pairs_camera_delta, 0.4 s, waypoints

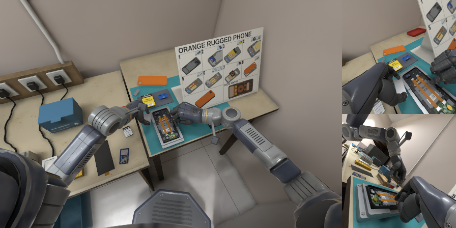R 4 28 656, -65 29 70, -72 -51 -46, 0, tips 21 44 80, 17 48 125, 6 43 74, -10 40 66, -22 39 60. L -101 13 650, 42 45 79, 13 83 -55, 25, tips 15 -19 124, 15 -74 125, 7 -44 67, -10 -42 59, -22 -41 53. Base. Head 6 56. Camera 603, 0 -56 -83

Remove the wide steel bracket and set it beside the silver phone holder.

R: position x=+0 y=+0 z=+0 thumb thumb_x=+0 thumb_y=-1 thumb_z=+1 index index_x=+0 index_y=+0 index_z=+0 middle middle_x=+0 middle_y=-1 middle_z=+0 ring ring_x=+0 ring_y=+0 ring_z=+0 little little_x=+0 little_y=+0 little_z=+0 | L: position x=-14 y=-1 z=+17 rotation rx=-0.1 ry=-7.7 rz=-11.1 grip=-15 thumb thumb_x=+0 thumb_y=-6 thumb_z=-1 index index_x=+1 index_y=+5 index_z=-1 middle middle_x=+0 middle_y=+0 middle_z=-1 ring ring_x=+0 ring_y=+0 ring_z=+0 little little_x=+0 little_y=+0 little_z=-1 | base forward=+0 left=+0 turn_left=+0.0 | head pan=-0.2 tilt=-0.1
